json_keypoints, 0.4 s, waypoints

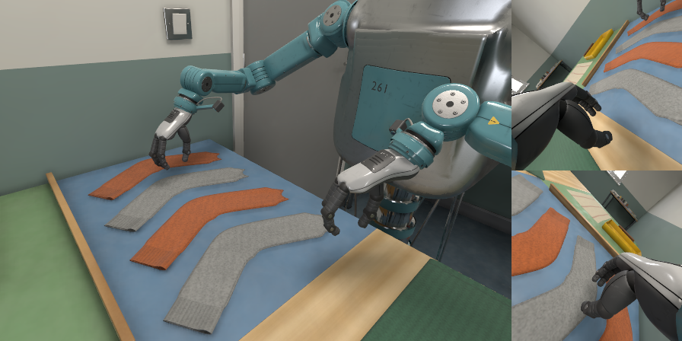R 542 -350 868, -1 0 -100, 99 17 -1, 44, tips 15 17 124, 21 76 125, 4 76 125. L 417 120 910, 7 -3 -100, -94 34 -8, 44, tips 15 -17 124, 21 -76 125, 4 -76 125. Base. Camera 775 344 1216, -52 -71 -47, -81 58 2
{"right": {"points": [543.2, -350.4, 988.3, 510.8, -355.2, 868.6, 573.6, -344.4, 868.1], "thumb": [15.3, 17.3, 123.9], "index": [21.1, 75.8, 125.2], "middle": [4.2, 76.3, 124.9]}, "left": {"points": [408.1, 123.9, 1029.8, 387.0, 131.3, 907.6, 446.8, 109.4, 912.7], "thumb": [14.9, -17.2, 123.8], "index": [21.1, -76.2, 125.2], "middle": [4.2, -76.0, 124.9]}, "base": [0.0, 0.0, 0.000]}

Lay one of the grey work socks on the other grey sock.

{"right": {"points": [543.0, -349.9, 975.8, 510.8, -354.9, 855.9, 573.9, -344.0, 855.6], "thumb": [14.6, 17.4, 123.8], "index": [21.0, 76.1, 125.2], "middle": [4.1, 76.5, 124.9]}, "left": {"points": [407.2, 124.2, 1015.4, 386.6, 131.7, 893.2, 446.6, 109.8, 898.5], "thumb": [14.8, -16.9, 123.8], "index": [21.0, -76.4, 125.2], "middle": [4.2, -75.2, 124.2]}}
